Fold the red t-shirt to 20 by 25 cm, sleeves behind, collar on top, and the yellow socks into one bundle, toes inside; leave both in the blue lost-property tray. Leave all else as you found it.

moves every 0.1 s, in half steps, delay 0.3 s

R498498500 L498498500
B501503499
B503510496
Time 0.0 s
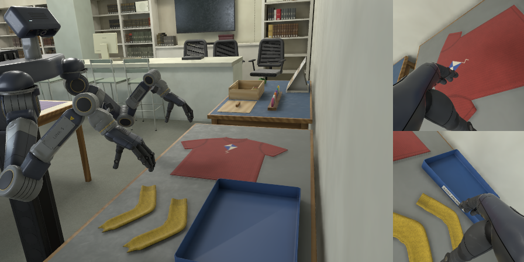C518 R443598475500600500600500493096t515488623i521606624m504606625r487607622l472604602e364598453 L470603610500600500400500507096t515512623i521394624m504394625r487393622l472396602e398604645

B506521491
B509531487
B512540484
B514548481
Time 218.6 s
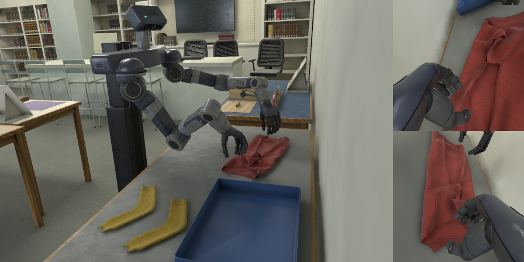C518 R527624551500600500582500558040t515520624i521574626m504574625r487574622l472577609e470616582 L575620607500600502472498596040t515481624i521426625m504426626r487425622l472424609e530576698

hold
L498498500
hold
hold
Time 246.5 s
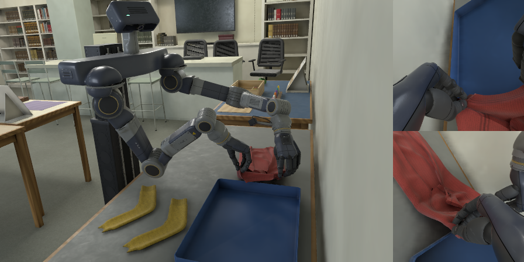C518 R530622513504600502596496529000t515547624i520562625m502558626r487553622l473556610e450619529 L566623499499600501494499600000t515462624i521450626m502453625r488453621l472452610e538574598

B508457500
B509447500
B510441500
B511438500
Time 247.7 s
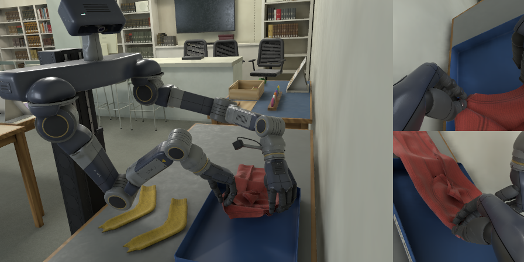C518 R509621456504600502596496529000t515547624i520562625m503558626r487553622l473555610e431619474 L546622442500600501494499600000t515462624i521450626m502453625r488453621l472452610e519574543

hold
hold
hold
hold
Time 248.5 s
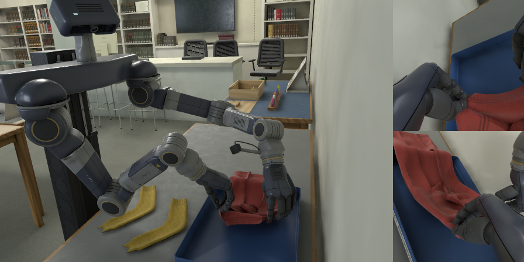C518 R507621450504600501596496529000t515547624i520562625m502558626r487553622l473556610e428619465 L544622436499600500494500600000t515462624i521450626m502453625r488453621l472452610e516574534

R495498495 L495498495
R493500487 L493498487498500500500
R492500479498500500500 L490498480
R488498474496500501500 L488498474498500500500
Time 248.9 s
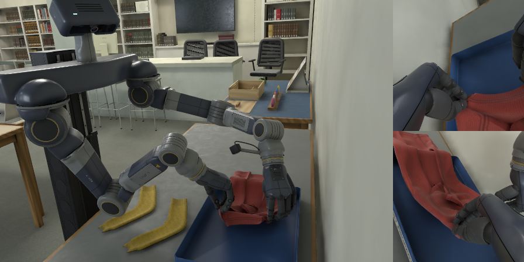C518 R507621450504600501596496529000t515547624i520562625m503558626r487553622l473556610e428619465 L544622436499600500494500600000t515462624i521450626m502453625r488453621l472452610e516574533

R485496468 L485496468496500501500
R484498464496500501500 L484494464
R484498462 L482494463496500501500
R484496462496500501500 L484494462496500499500
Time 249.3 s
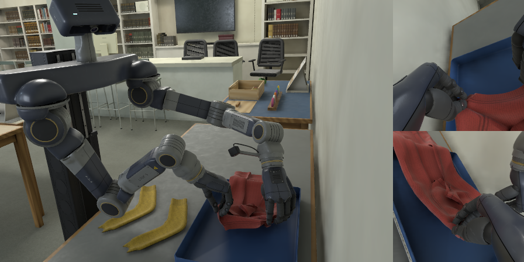C518 R506621445503600500596497529000t515547624i520562625m503558626r487553622l473556610e429619463 L542622431499600499494501600000t515462624i521450626m502453625r488453621l472452610e515574530

R484496462 L484496464496500499500
R484494464496500501500 L484494462496500501500
R484496464496500501500 L484492462494500501500
R484496464496500501500 L484492464e492490469
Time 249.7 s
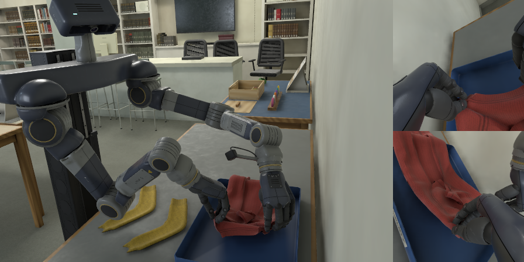C518 R503620437503600497596498529000t515547624i520562625m503558626r487553622l473556610e429619461 L539621422499600496494504600000t515462624i521450626m502453625r488453621l472452610e514574524

R484494464496500501500 L485494466496500501500e491490467
R484494462496500501500 L484494464496500501500e487494468
R484494462496500501500 L482494465494500501500e487496468
R484494464494500501500 L484492464494500501500
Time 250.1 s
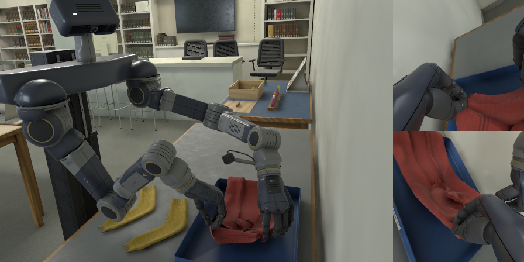C518 R500620429502600494596499529000t515547624i520562625m502558626r487553622l473556610e431619458 L536620414498600493494507600000t515462624i521450626m502453625r488453621l472452610e512573518

R485492466494500501500 L484490464494498501500
R485492466495500503500 L482490465494500501500
R484490464495500503500 L485490466494500501500
R484490464494500501500 L485490466494500501500
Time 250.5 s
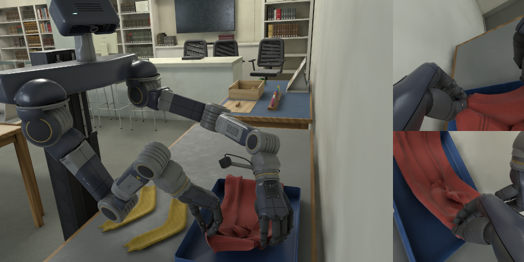C518 R496619420502600491596501529000t515547624i520562625m503558626r487553622l473556610e433618455 L533619406496599489494510599000t515462624i521450626m502453625r488453621l472452610e509572511

R488490470494500501500e516492490 L486490470494500501500
R489490476 L486490474
R490492482496500501500 L490492482498500500500
R493494487 L494494489
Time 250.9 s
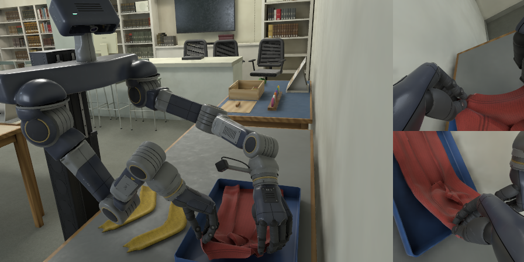C518 R493617412500599487596503529000t515547624i520562625m502558626r487553622l473555610e435617451 L530617398495599485494514599000t515462624i521450626m502453625r488453621l472452610e506571504

R497498495 L495496497498500500500
R498498498
hold
R498498502
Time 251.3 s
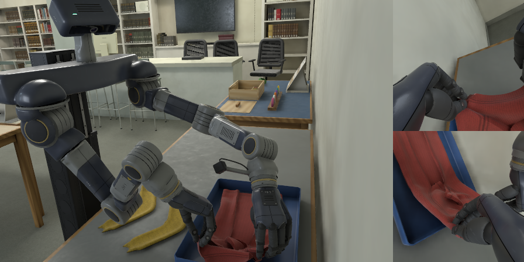C518 R492616408500599485596504529000t515547624i520562625m502558626r487553622l473556610e437616450 L528616394494599484494516599000t515462624i521450626m502453625r488453621l472452610e503570500

hold
L498498502
R499498504
hold
R497498505
hold
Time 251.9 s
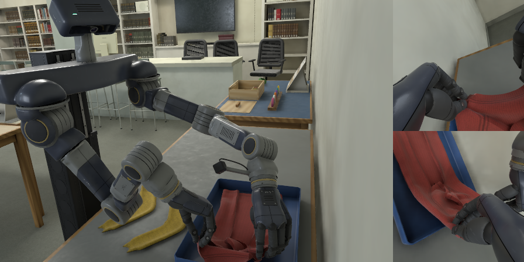C518 R492616408500599485596505529000t515547624i520562625m502558626r487553622l473555610e437616450 L528616393494598484494516599000t515462624i521450626m502453625r488453621l472452610e503570500

hold
hold
R497492496496500501500 L495492497496500501500
R496486491493500504500 L494486493492500502500
R496484493489500504500 L495484495490500502500
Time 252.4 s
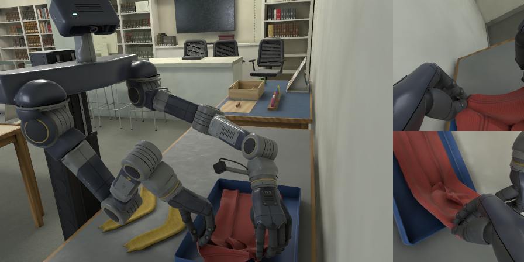C518 R492615409500599485596505529000t515547624i520562625m502558626r487553622l473556610e437616450 L528616393494598484494516599000t515462624i521450626m502453625r488453621l472452610e503570500

R498484500487500505500 L498484502489498504500
R504488518485500505500 L502488518487500505500
R509492535485500505500 L507492535488500502500
R512494549485500505500 L513494551489500504500e527524560
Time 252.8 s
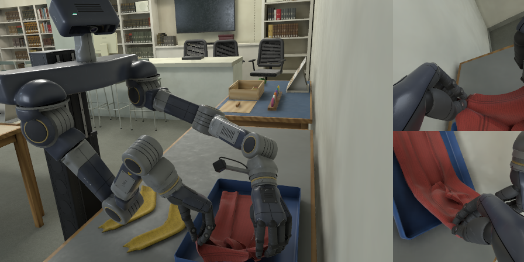C518 R491613407497598479596509528000t515547624i520562625m502558626r487553622l473556610e438615449 L528613392493597478493521597000t515462624i521450626m502453625r488453621l472452610e503571500

R514496556484500503500 L515496560489500504500
R514498558484500503500 L517498562491500504500
R513498554485500505500 L515498560491500504500
R513500551487500505500 L513498554493500504500
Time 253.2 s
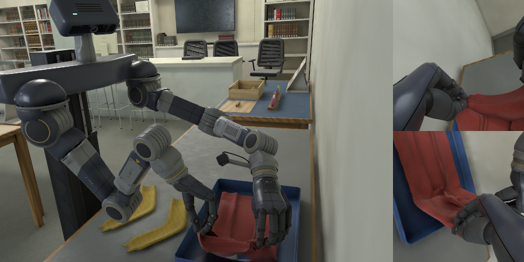C518 R493611414494594468595515527000t515547624i520562625m502558626r487553622l473556610e437616452 L530611399490595470492530595000t515462624i521450626m502453625r488453621l472452610e508576511

R512502547491500504500 L512500549494500501500
R511502545493500504500 L512500547496502501500
R511500543491498504500 L512500547496502503500e504510540
R511500543490498502500 L512500547496500503500e502512540
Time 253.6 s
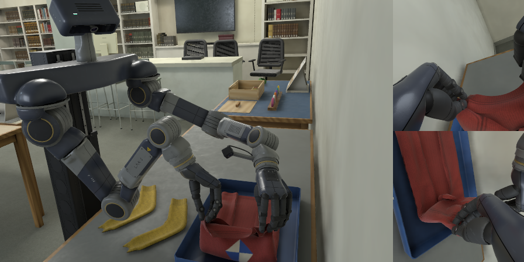C518 R496611425491590458595521524000t515547624i520562625m502558626r487553622l473556610e434617456 L533611411488592463491536593000t515462624i521450626m502453625r488453621l472452610e511583525

R509502545492500502500 L512502549
R509502543493500504500 L510502549498500500500
R511502543491500504500 L512502547496500501500
R511504543490500502500 L511504545496500503500
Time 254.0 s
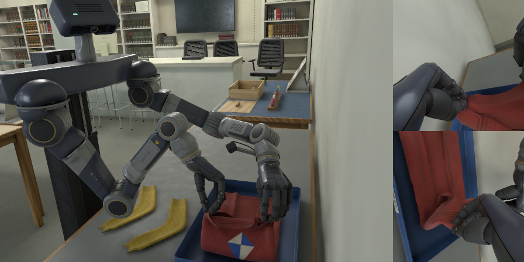C518 R499612434489587452594525523000t515547624i520562625m502558626r487553622l473555610e434617459 L536612421487591461491539592000t515462624i521450626m502453625r488453621l472452610e512586534

R511506543490500502500 L512504547496500501500
R510504541490500502500e502494520 L512504547496502501500
R511504543492500502500 L512504547496502503500
R509506543493500504500 L512506547496500503500m503509495e492510530
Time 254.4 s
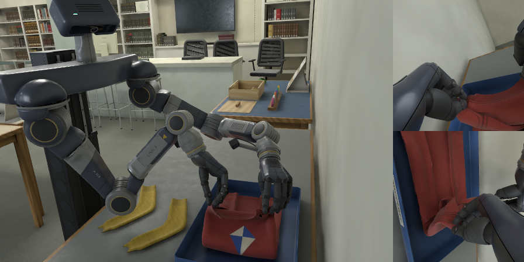C518 R502612443486583446593529521000t515548624i520562625m502558626r487553622l473556610e434617462 L539613432486590458490541591000t515462624i521450626m502453625r488453621l472452610e510591542

R509508541491500504500 L511506545496500501500
R510508541490500502500 L511506545
R510508541492500502500 L511506545496500501500
R507508535492500502500 L509508541
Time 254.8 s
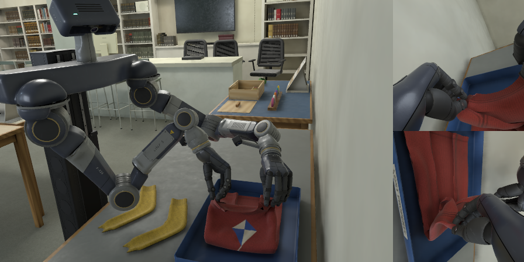C518 R504614453484579440593533519000t515548624i520562625m502558626r487553622l473556610e435615466 L542614442485588455490544589000t515462624i521450626m502453625r488453621l472452610e508594550

R507508531492500502500 L507508535498500500500
R505506523 L505504525
R501504514498500500500 L504502518498500500500
R499500506 L500500508
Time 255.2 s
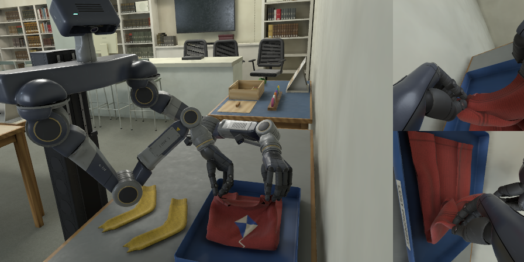C518 R507616461483574435592536516000t515548624i520562625m502558626r487553622l473556610e436614469 L545616451485587453490546588000t515462624i521450626m502453625r488453621l472452610e504597556

hold
hold
hold
hold
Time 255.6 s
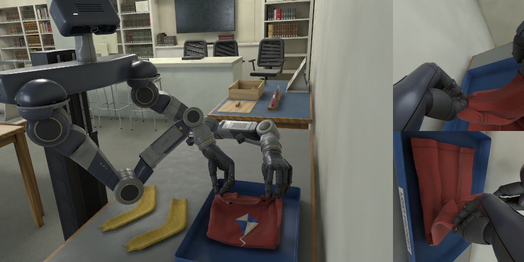C518 R508616464483573434592536516000t515548624i520562625m502558626r487553622l473556610e436613471 L546616455484586452490547588000t515462624i521450626m502453625r488453621l472452610e503599558

R496500499
R495500497
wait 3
R498498498498500502500
R499500504 L499500504
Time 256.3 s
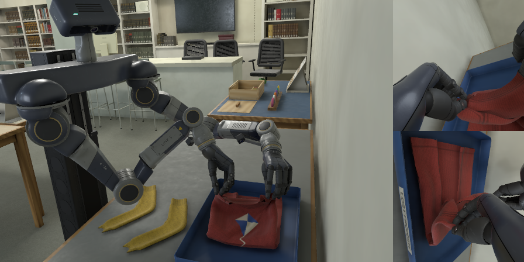C518 R508616463483573434592536516000t515548624i520562625m502558626r487553622l473555610e436613471 L546616455484586452490547588000t515462624i521450626m502453625r488453621l472452610e503599558

R500502512498500500500 L500502512
R502502520496500501500 L504502522498500500500
R505504525494500501500 L505502525e497500513
R507506531492500502500 L507506531498500502500e495500515
R507508533490500502500 L508508537496500503500e491504514
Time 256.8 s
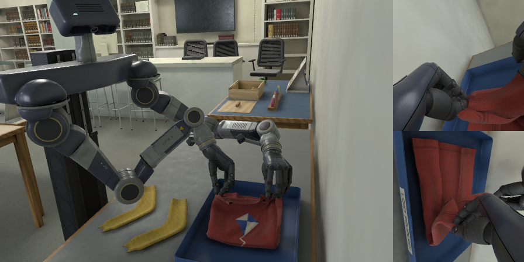C518 R508617465482572433591537515000t515548624i520562625m502558626r487553622l473556610e437613471 L546617456484586452490547588000t515462624i521450626m502453625r488453621l472452610e503599558

R507508535490498502500 L508508537
R508508537492498502500 L508508537498500500500
R507510535493500504500 L508508537496500501500
R509510535491500504500 L510510537
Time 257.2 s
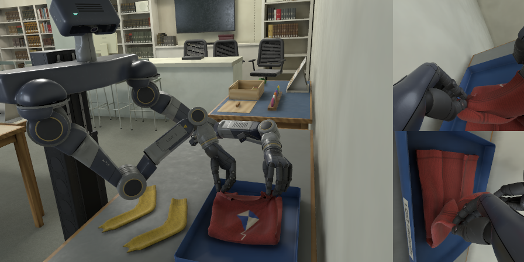C518 R510618471480568429591540513000t515548624i520562625m502558626r487553622l473556610e438610474 L548618463483585450489549587000t515462624i521450626m502453625r488453621l472452610e501600562

R507510535490500502500 L509510535498500500500
R507510535492500502500 L508510537498500500500
R507510535492500502500 L507510535496502501500
R507510535492500502500 L509510535
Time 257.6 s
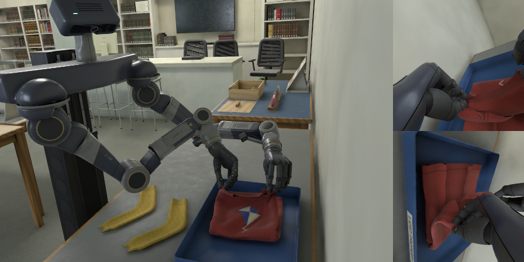C518 R512620479479562424590543510000t515548624i520562625m502558626r487553622l473556610e440607478 L551620471483584448489551585000t515462624i521450626m502453625r488453621l472452610e498602564

R509512535495500503500 L509512535498500500500
R509514535495500503500 L507512535e499498513
R507514533492500502500 L507512535498500500500e500496512
R507514533492498502500 L509512535
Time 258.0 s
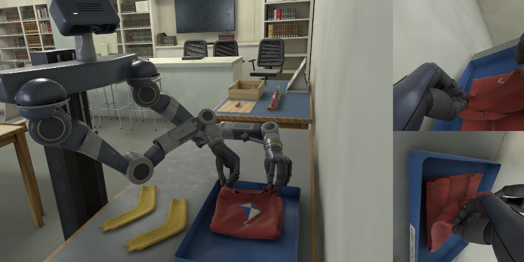C518 R514623487478556420589545507000t515548624i520562625m502558626r487553622l473556610e443602482 L553623479482582446489553584000t515462624i521450626m502453625r488453621l472452610e496603566

R507512531494498501500 L507512531498500500500
R505510525496500501500 L506510527
R504508520496500501500 L504508520
R500506512 L502504512500500500500
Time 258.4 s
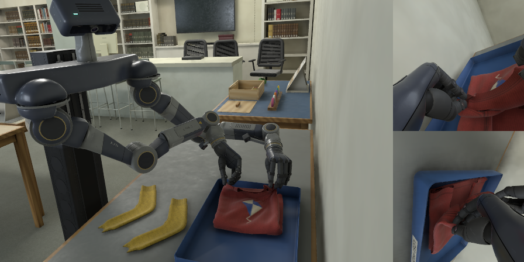C518 R517626494477551417588548505000t515548624i520562625m502558626r487553622l473556610e446595488 L555626487482581445489554583000t515462624i521450626m502453625r488453621l472452610e496603568

R499502504 L499502506
hold
hold
hold
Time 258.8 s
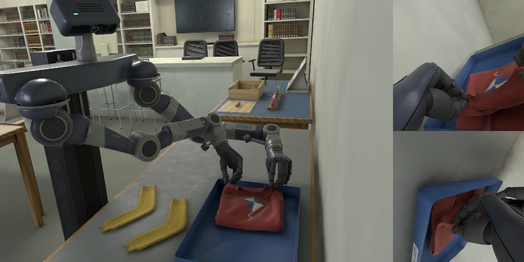C518 R518628499476548415587549503000t515548624i520562625m502558626r487553622l473556610e448588492 L557628491482581444488555583000t515462624i521450625m502453625r488453621l472452610e495603569

R496502503t504532483 L498500502t504467484i497520490m503508495l501499500
R497504507t503521490i500487496m502493496r500503500l499503500 L499502504t503476490i498512495m502503497r499496501l499495500
Rt501499498i500496499m502501498r500508500l499508500 L498502502t501494497i499497499m501490500r499489501l499489501
R496498501500500500500t499482500i500502500m501507499r501507499l501507499 L498500500t499508501i499487500m498488500r500484501l499485500
Rt499481500i500503500m500508500r500508500l500509500 Lt500511501i501486500m500488500r501489500
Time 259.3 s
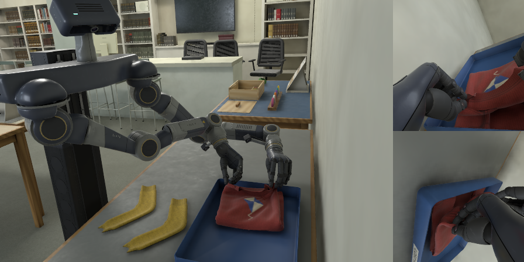C518 R518628499476548416587549503000t515548624i520562625m502558626r487553622l473556610e448587492 L557628492481581444488554583000t515462624i522450626m503453625r488453621l472451610e495603569

Rt499481500i500505500m500508500r500507500l500506500 Lt500514501i501486499m500487500r501493499l501494499
Rt500492500i500502500m500503500 Lt500506500i500494500m500493500r500495499l501495499
Rt500498500 Li500499500m500497500
Rm500499500 Lt500499500
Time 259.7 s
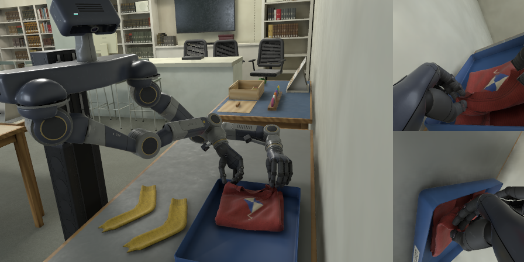C518 R518629500476548416587549503007t515540624i521562625m504561625r488560621l473562609e448586493 L557629492482581444488555583006t515463624i521443625m504442625r487441622l471439610e495603569

hold
Li500501500
hold
hold
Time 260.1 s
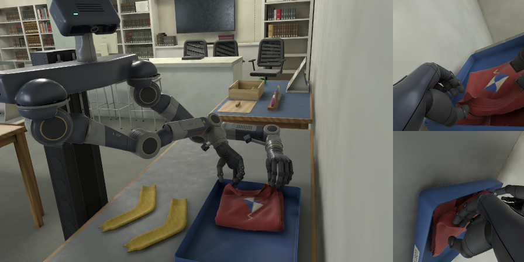C518 R518629500476548416587549503023t515528624i521565625m504566625r487566621l472568609e448586493 L557629492482581444488554583022t515472624i521435626m504434625r488434621l472433609e495603569

R496484503504500499500 L498486502502500500500
R497470507509500496500 L499472504506500499500
R495456505515500495500 L499460504509500496500
R494450501519500494500 L498454500511500496500
R495446497523500491500 L497452496515500495500e518470517
R496448491527500490500 L496452493519500494500e520464516
